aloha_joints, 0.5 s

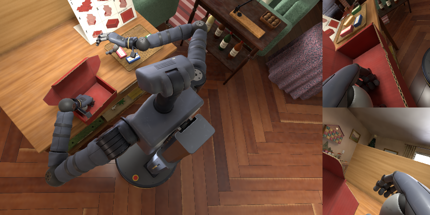R joints 88 56 -101 123 -5 -26 108, 543 -53 1011, 40 58 -71, 70 31 65, 50, tips 15 14 124, 21 80 125, 4 79 125, -12 80 122, -28 82 109. L joints 17 52 -31 123 67 -73 -23, 391 187 800, -4 9 -100, -37 92 10, 41, tips 15 -19 125, 21 -75 125, 4 -74 125, -12 -75 122, -28 -77 109. Torso joints 644. Base. Camera -91 286 1917, 18 -36 -91, -66 -73 16
[0.303, 0.907, -0.538, 2.153, 1.172, -1.282, -0.404, 0.42, 0.015, -0.019, 0.125, 0.021, -0.075, 0.125, 0.004, -0.074, 0.125, -0.012, -0.075, 0.122, -0.028, -0.077, 0.109, 1.529, 0.971, -1.756, 2.150, -0.081, -0.462, 1.886, 0.52, 0.015, 0.014, 0.124, 0.021, 0.080, 0.125, 0.004, 0.079, 0.125, -0.012, 0.080, 0.122, -0.028, 0.082, 0.109, 0.644, 0.000, 0.000, 0.000]

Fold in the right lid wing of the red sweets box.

[0.304, 0.899, -0.555, 2.140, 1.152, -1.292, -0.405, 0.48, 0.015, -0.019, 0.125, 0.022, -0.085, 0.127, 0.005, -0.074, 0.126, -0.012, -0.075, 0.122, -0.028, -0.077, 0.109, 1.681, 0.885, -2.005, 1.871, 0.399, -0.170, 1.989, 0.52, 0.015, 0.014, 0.124, 0.021, 0.080, 0.125, 0.004, 0.079, 0.126, -0.012, 0.080, 0.122, -0.028, 0.082, 0.109, 0.643, 0.000, 0.000, 0.000]
